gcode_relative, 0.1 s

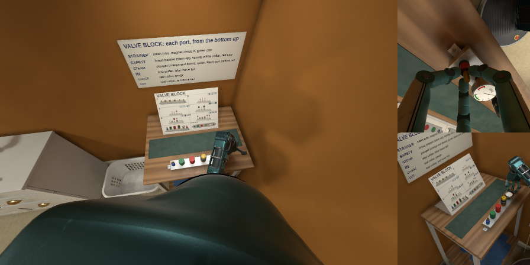R 468 -13 74, -6 6 -100, -72 69 9, 14, tips 0 -14 151, 16 9 153, -12 7 152. Base. Head 20 57. Camera 96 23 844, 51 18 -84, 34 -94 0

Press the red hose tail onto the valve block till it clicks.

G91 G1 X0.0 Y0.0 Z0.0 A0.0 B0.0 C0.0 S18.2
M100 (thumb) 0.0 -2.0 0.0
M100 (middle) -1.6 0.7 0.0
